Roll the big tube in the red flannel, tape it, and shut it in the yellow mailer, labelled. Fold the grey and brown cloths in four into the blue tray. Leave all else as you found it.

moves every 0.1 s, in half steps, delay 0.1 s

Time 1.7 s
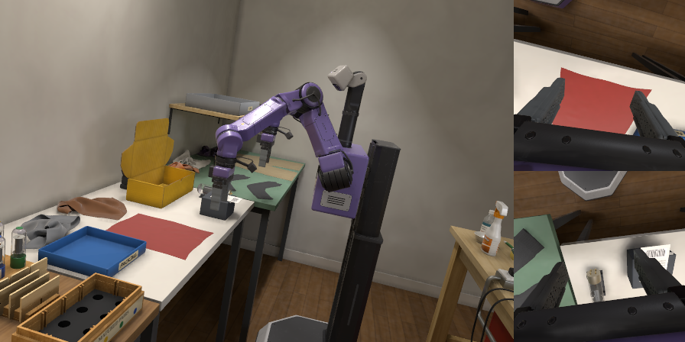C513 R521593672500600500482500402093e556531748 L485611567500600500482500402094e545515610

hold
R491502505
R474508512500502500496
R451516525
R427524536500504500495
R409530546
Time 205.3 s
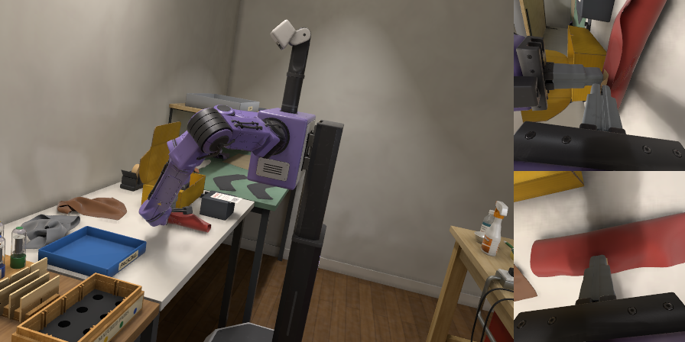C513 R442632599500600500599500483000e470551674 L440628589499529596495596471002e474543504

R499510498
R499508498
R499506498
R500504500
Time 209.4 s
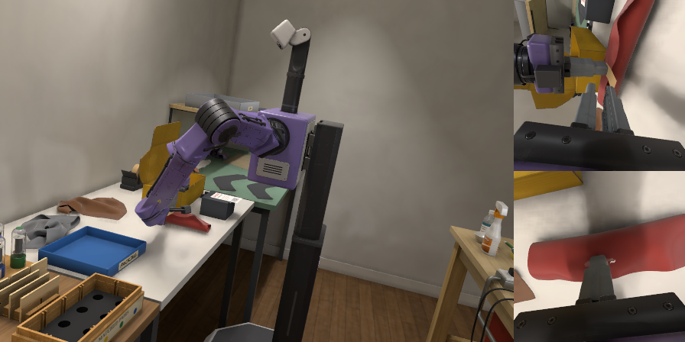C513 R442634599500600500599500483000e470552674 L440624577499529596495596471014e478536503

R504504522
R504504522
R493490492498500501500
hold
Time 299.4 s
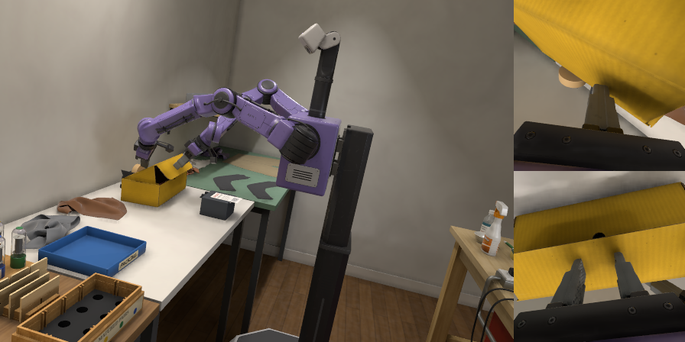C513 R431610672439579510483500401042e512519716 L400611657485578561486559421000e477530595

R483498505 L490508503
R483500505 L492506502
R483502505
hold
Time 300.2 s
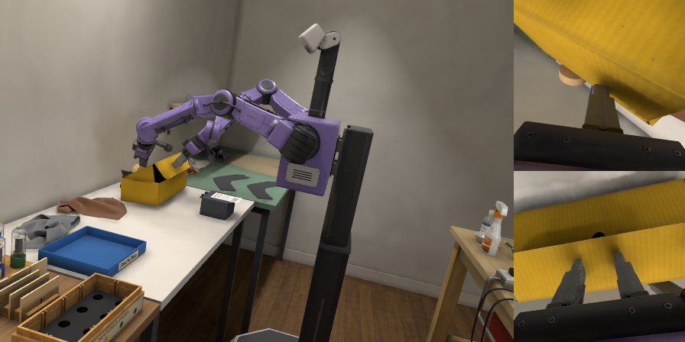C513 R429609673440579510483500401042e512519716 L399610657484578561486559421000e477531595

R485506506
hold
hold
hold
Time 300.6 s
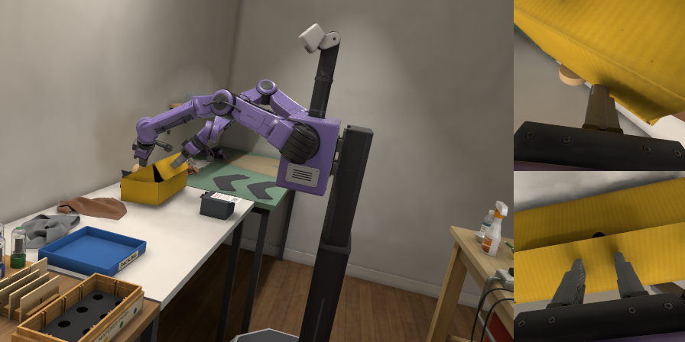C513 R428610673440579510483500401042e511519715 L399610657484578561486559421000e477531595

hold
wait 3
L502506499
L504504501
L506502500
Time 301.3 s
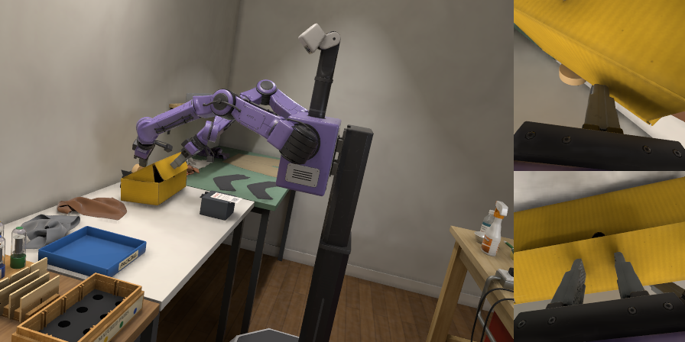C513 R428610673440579510483500401042e511519715 L399610657484578561486559421000e477531595

L508502500
L510500499
L510498499
L510498499
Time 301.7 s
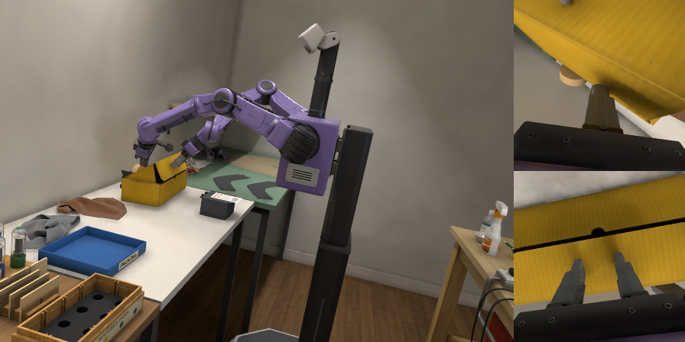C513 R428610673440579510483500401042e511519715 L400610657484578561486559421000e478530595

L508498498
L508498498
L508498500
L508496500
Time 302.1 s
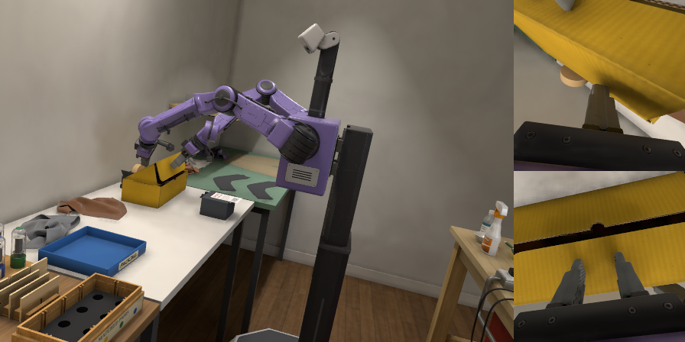C513 R428610673439579510483500401043e511519715 L401609657484578561486559421000e478528595

L508496500e502488493
hold
L506500498
L504500499
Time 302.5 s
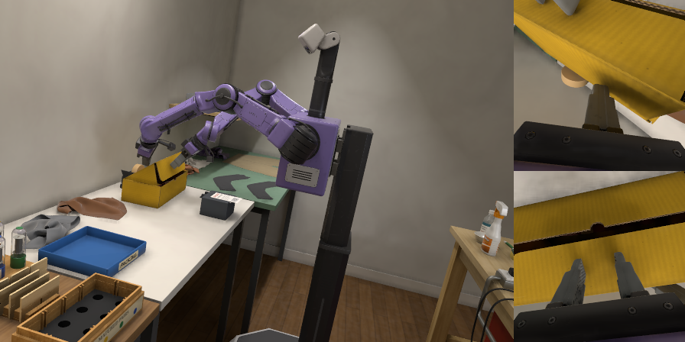C513 R428610673439579510483500401043e511519715 L402609656484578561486559420000e479526595

hold
hold
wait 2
R492504500 L502500501
R490504501
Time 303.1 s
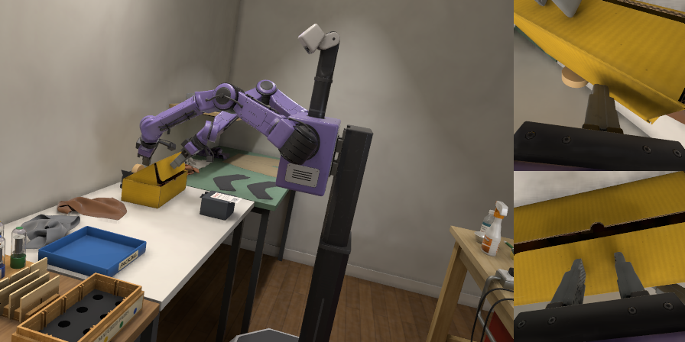C513 R428610673439579510483500401043e511519715 L402608656484578561486559421000e479526594

L504500501
R490504503 L504500501
R490504503 L504500499
R488504503 L504500499
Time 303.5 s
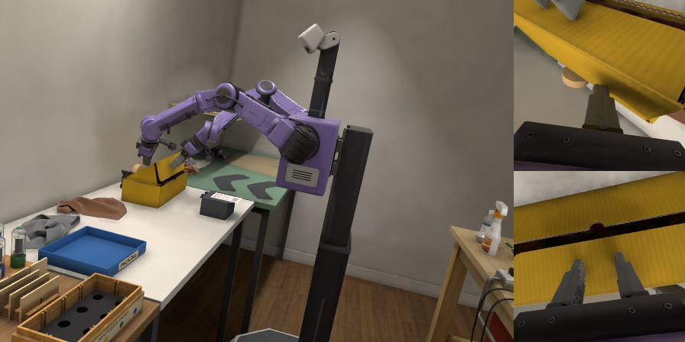C513 R427610673440579510483500401043e511520715 L402608656484578561486559420000e479525595

L504500499
L504500499
R490502501
hold
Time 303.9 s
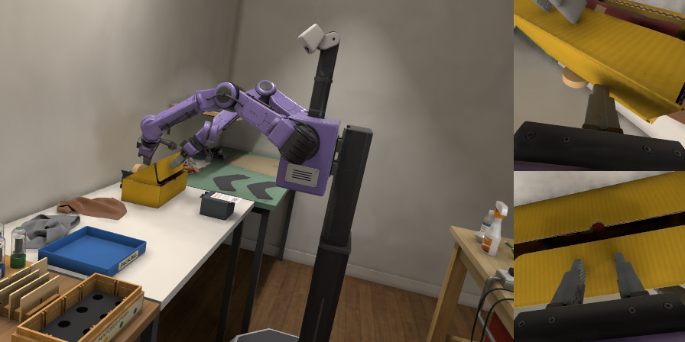C513 R427611674440579510483500401043e511520715 L403608656484578561486559420000e479525595

L504502501
hold
hold
hold
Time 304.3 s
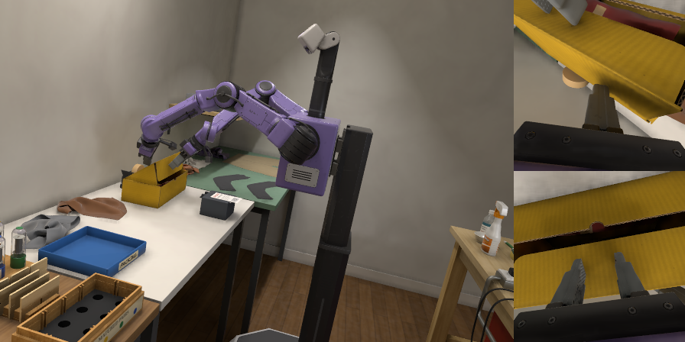C513 R426611673440579510483500401043e511520715 L403608656484578561486559420000e479524595

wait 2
R494502502
R496504501 L506504500
R498506501
R498508501 L508506500
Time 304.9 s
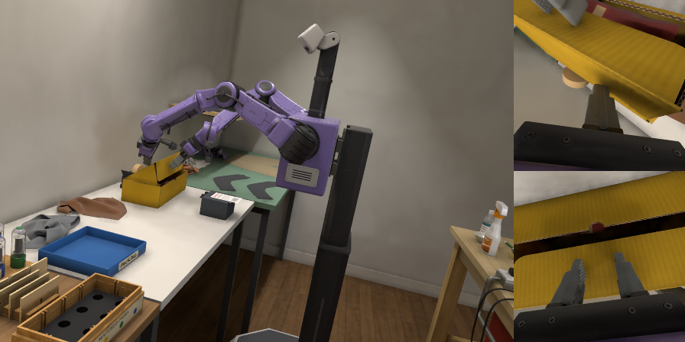C513 R427611673440579510483500401043e511520715 L403608656484578561486559420000e479524595

R498510501 L508508500
R498512501 L508508498
R498512501 L510510497
R498514501 L510510497
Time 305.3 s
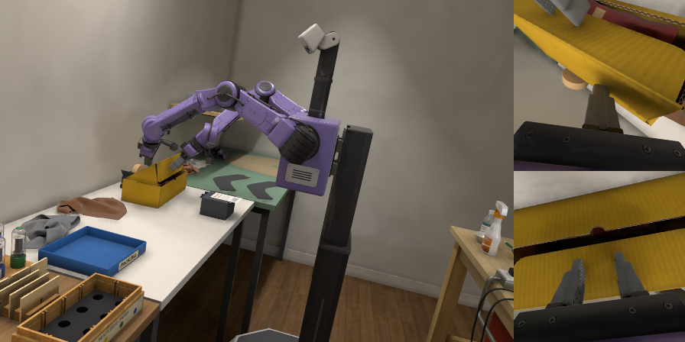C513 R427613673440579510483500401043e510521715 L404608656484578561486559421000e480524594

R498514501 L510510497
R498514501 L510510497
R498512501 L508510498
R498512501 L508512498
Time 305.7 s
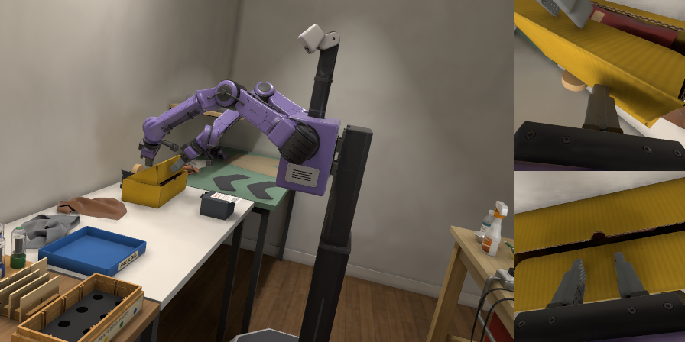C513 R428615673440579510483500401043e510522715 L405609656484578561486559421000e480523594

R500512500 L508512498
R500512500 L510512497
R500512500 L510510497
R498510501 L510510497
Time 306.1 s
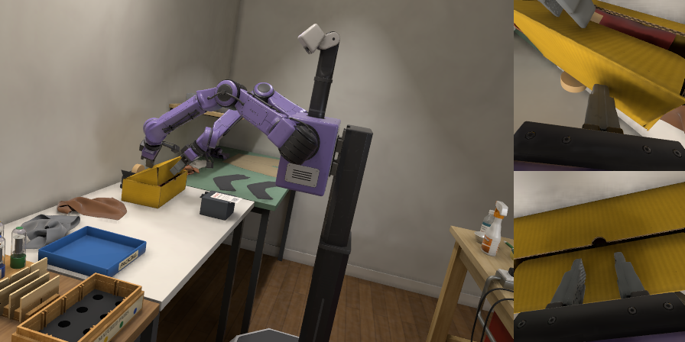C513 R428617673440579510484500401043e509523715 L406610656484578561486559421000e480523594

R498508501e497510503 L508510498
Re497510503
R496504501 L506508498
R496502501
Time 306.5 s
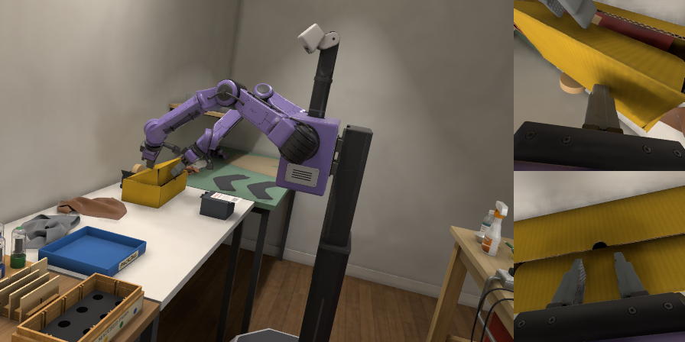C513 R429618673440579510484500401043e509524715 L406611656484578561486559421000e480522594

hold
R496498499
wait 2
R498496501
R502496499
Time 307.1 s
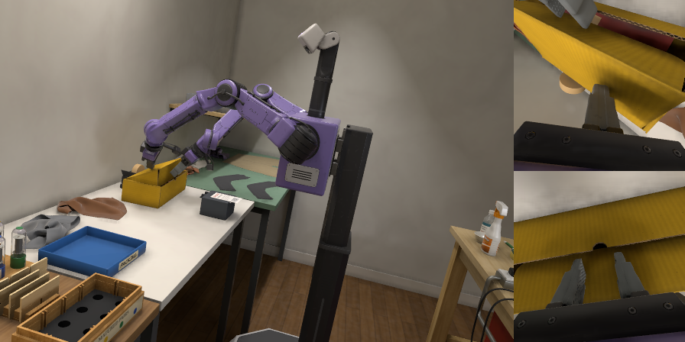C513 R429618673440579510484500401043e509524715 L407611656484578561486559421000e480522594

R508496498
R512496497
R518494497
R522490496
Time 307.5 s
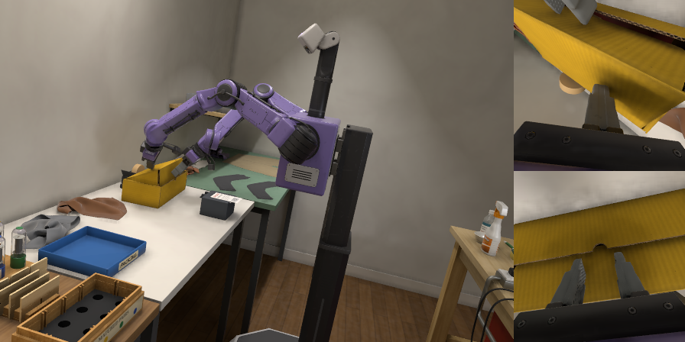C513 R430618673440579510484500401043e509524716 L407611656484578561486559421000e480522594

R530484495
R536478494 L506504498
R541466492 L508504498
R543458491 L512506497
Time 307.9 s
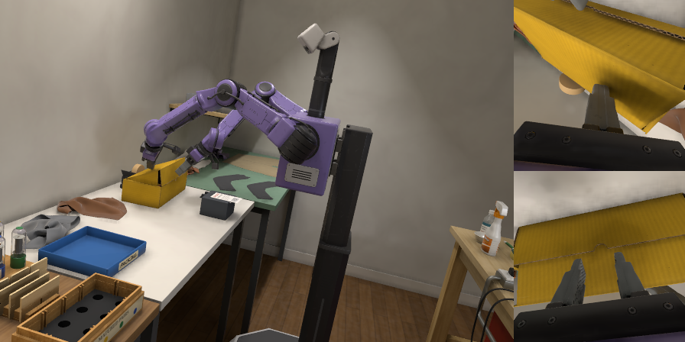C513 R435615672439579510483500401043e511521717 L407611656485578561486559421000e480522594

R539452492 L513506496
R536454494 L515508495
R525462495 L518510497
R518472497 L518512497
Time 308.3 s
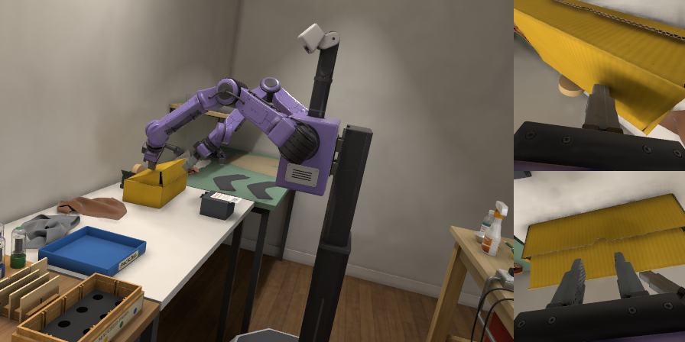C513 R441608671439579510483500401043e516516719 L409612655485578561486559421000e480521594

Re510494505 L520514498
L520514498
L518514499
R500498500 L518514497
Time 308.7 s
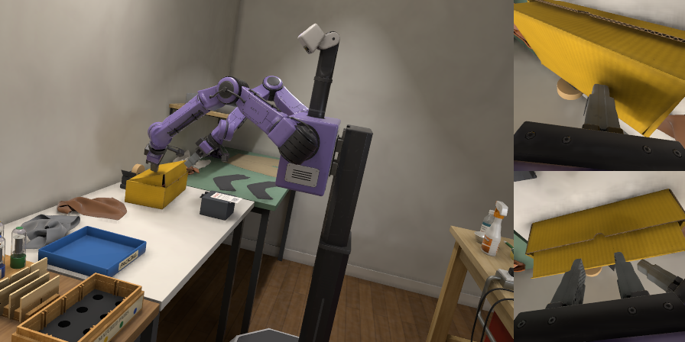C513 R443606671439579510483500401043e518514719 L411613655485578561486559421000e481520594

L518514497
L518514497
L516514497
L516514497
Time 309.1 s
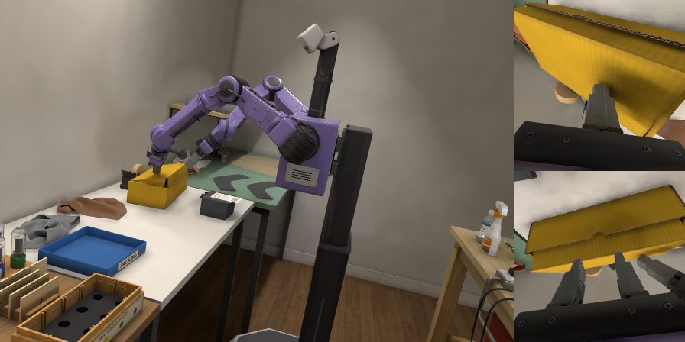C513 R443605671439579510483500401043e518514720 L414615654485578561486559421000e481519593

L514514498
L514514498e498498492
L512514497e495500491
L512514497e495500491
